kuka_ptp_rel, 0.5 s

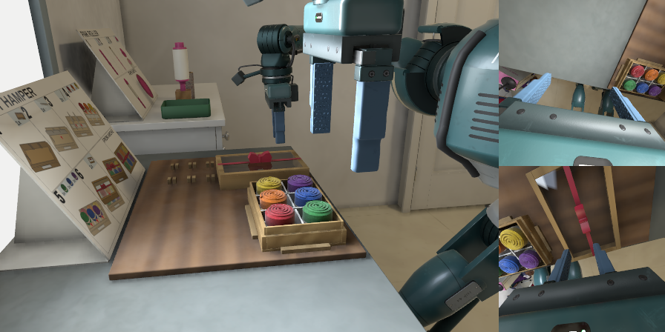R joints 127 71 -119 122 -75 91 -128, 356 -306 116, -4 1 -100, -8 -100 -1, 42. L joints 124 46 -95 105 118 -103 60, 399 196 254, 0 0 -100, 0 -100 0, 110. Torso joints 244. Base. Camera 527 539 357, -11 -93 -34, -99 13 -3

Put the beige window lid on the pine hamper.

R: PTP_REL {A1 -0.39, A2 2.49, A3 0.31, A4 -1.48, A5 -1.01, A6 1.60, A7 -8.15}
